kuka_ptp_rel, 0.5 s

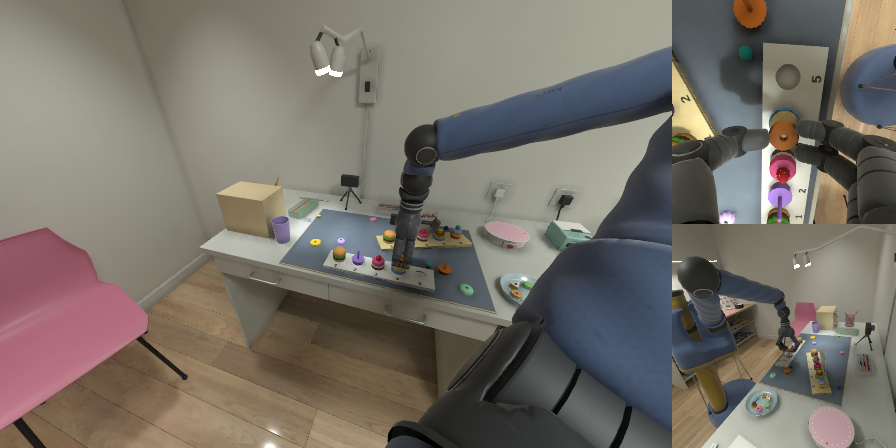R joints 8 120 -13 133 -66 19 7, 441 -560 69, 0 0 -100, -57 82 0, 27, tips 0 -27 159, 15 22 160, -15 23 160. Torso joints 445. Base. Head -37 31. Camera 124 -62 534, 68 -52 -52, -60 -80 0

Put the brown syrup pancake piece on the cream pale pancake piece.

PTP_REL {A1 -0.74, A2 -0.80, A3 -0.35, A4 0.18, A5 0.30, A6 -1.38, A7 0.18}
GRIP(12.5)
